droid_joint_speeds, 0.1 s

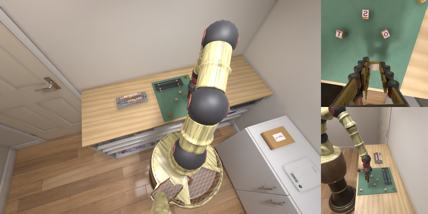R joints 53 26 36 94 -3 23 -42, 343 -423 99, -1 -2 -100, -13 -99 3, 21. Torso joints 402. Base. Camera 27 145 1016, 38 -30 -88, -62 -79 0

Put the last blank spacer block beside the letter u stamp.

[-0.52, -0.11, 0.08, 0.14, 0.01, -0.14, -0.09, 0.87, 0.000, 0.000, 0.000, 0.00]
